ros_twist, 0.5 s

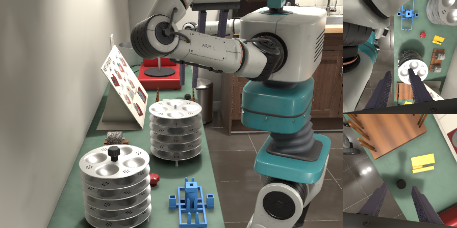R 555 -425 891, 0 7 -100, 98 -19 -1, 60. L 205 191 1232, 16 -20 -97, 80 61 0, 42. Base. Camera -219 1264 1495, 42 -82 -38, -89 -45 -2

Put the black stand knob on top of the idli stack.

right_twist: {linear: {x: 0.005, y: -0.008, z: -0.047}, angular: {x: -0.10, y: 0.00, z: 0.07}}
right_gripper: {position: 0.060}
left_twist: {linear: {x: 0.000, y: 0.000, z: 0.000}, angular: {x: 0.00, y: 0.00, z: 0.00}}
left_gripper: {position: 0.042}
cmd_vel: {linear: {x: 0.000, y: 0.000}, angular: {z: 0.000}}
